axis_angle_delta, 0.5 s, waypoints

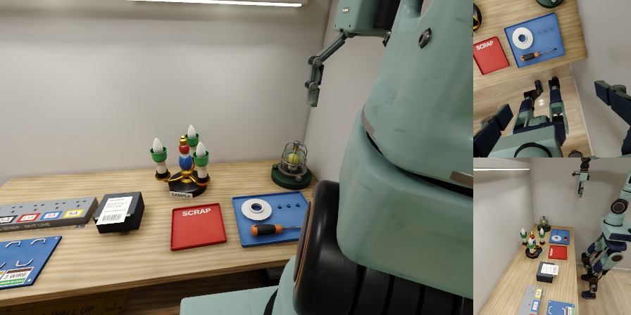R 333 -155 453, 1 -1 -100, 1 -100 1, 138. Base. Camera -58 121 580, 85 -13 -51, -14 -99 2

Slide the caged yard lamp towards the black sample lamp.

position: 0.0 0.0 0.0; rotation: 0.96 0.27 -0.04 0.1
base: 2.6 -5.9 0.1
